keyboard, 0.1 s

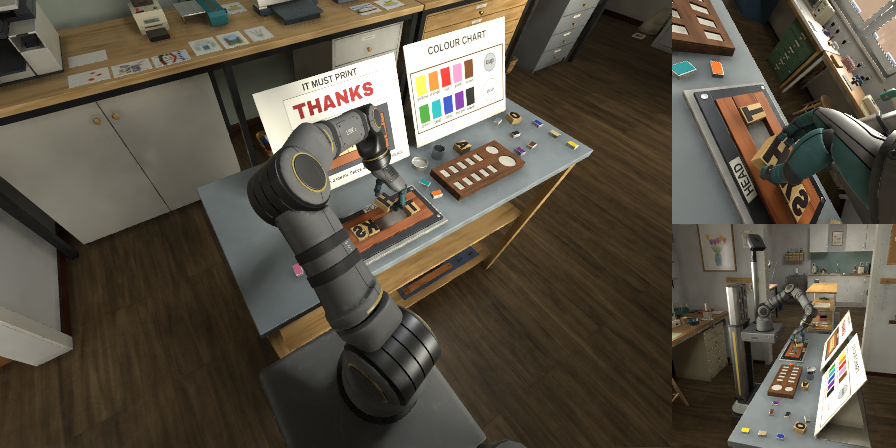R 131 587 512, -8 99 7, 78 11 -62, 38, tips 13 10 105, 17 61 105, 3 61 105. Base. Camera 665, 0 80 60, 100 0 0

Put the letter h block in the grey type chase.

> d9 f3 e4 x15 thumb -1 0 0
